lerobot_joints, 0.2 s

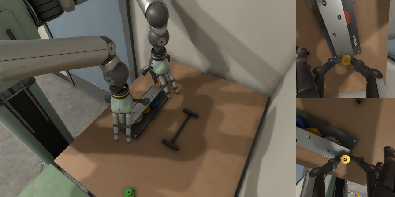R joints 107 -17 -115 80 -62 21 -110, 454 159 927, 0 0 -100, 48 -88 0, 20, tips 0 -21 145, 23 95 135, 0 17 146, -23 89 140. L joints 109 67 -118 111 -78 3 113, 458 393 926, -1 1 -100, -94 34 1, 20, tips 0 21 144, 23 -96 134, 0 -17 145, -23 -96 135. Torso joints 746. Base. Camera 783 -139 1527, -39 53 -75, 83 55 -5
{"right_j1.pos": 107.1, "right_j2.pos": -17.1, "right_j3.pos": -115.3, "right_j4.pos": 80.0, "right_j5.pos": -62.3, "right_j6.pos": 20.8, "right_j7.pos": -110.0, "right_grip.pos": 16, "right_thumb_x.pos": 0.0, "right_thumb_y.pos": -20.6, "right_thumb_z.pos": 144.5, "right_index_x.pos": 23.0, "right_index_y.pos": 94.9, "right_index_z.pos": 135.1, "right_middle_x.pos": 0.0, "right_middle_y.pos": 17.2, "right_middle_z.pos": 145.7, "right_ring_x.pos": -23.0, "right_ring_y.pos": 88.8, "right_ring_z.pos": 140.1, "left_j1.pos": 108.6, "left_j2.pos": 67.0, "left_j3.pos": -117.9, "left_j4.pos": 110.9, "left_j5.pos": -77.9, "left_j6.pos": 2.6, "left_j7.pos": 112.5, "left_grip.pos": 16, "left_thumb_x.pos": 0.0, "left_thumb_y.pos": 21.0, "left_thumb_z.pos": 144.3, "left_index_x.pos": 23.0, "left_index_y.pos": -96.1, "left_index_z.pos": 134.5, "left_middle_x.pos": 0.0, "left_middle_y.pos": -16.9, "left_middle_z.pos": 145.2, "left_ring_x.pos": -23.0, "left_ring_y.pos": -95.6, "left_ring_z.pos": 135.0, "t1.pos": 746.3, "forward.pos": 0.0, "left.pos": 0.0, "turn_left.pos": 0.0}

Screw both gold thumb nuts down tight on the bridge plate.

{"right_j1.pos": 103.2, "right_j2.pos": -16.0, "right_j3.pos": -110.9, "right_j4.pos": 78.4, "right_j5.pos": -68.1, "right_j6.pos": 16.9, "right_j7.pos": -85.2, "right_grip.pos": 4, "right_thumb_x.pos": 0.0, "right_thumb_y.pos": -8.7, "right_thumb_z.pos": 140.1, "right_index_x.pos": 23.0, "right_index_y.pos": 87.9, "right_index_z.pos": 139.1, "right_middle_x.pos": 0.0, "right_middle_y.pos": -0.6, "right_middle_z.pos": 138.9, "right_ring_x.pos": -23.0, "right_ring_y.pos": 90.3, "right_ring_z.pos": 139.1, "left_j1.pos": 109.1, "left_j2.pos": 67.0, "left_j3.pos": -118.6, "left_j4.pos": 111.2, "left_j5.pos": -77.5, "left_j6.pos": 2.5, "left_j7.pos": 83.8, "left_grip.pos": 4, "left_thumb_x.pos": 0.0, "left_thumb_y.pos": 8.5, "left_thumb_z.pos": 140.5, "left_index_x.pos": 23.0, "left_index_y.pos": -89.1, "left_index_z.pos": 139.4, "left_middle_x.pos": 0.0, "left_middle_y.pos": -1.4, "left_middle_z.pos": 139.1, "left_ring_x.pos": -23.0, "left_ring_y.pos": -88.6, "left_ring_z.pos": 140.0, "t1.pos": 747.4, "forward.pos": 0.1, "left.pos": 0.1, "turn_left.pos": 0.0}
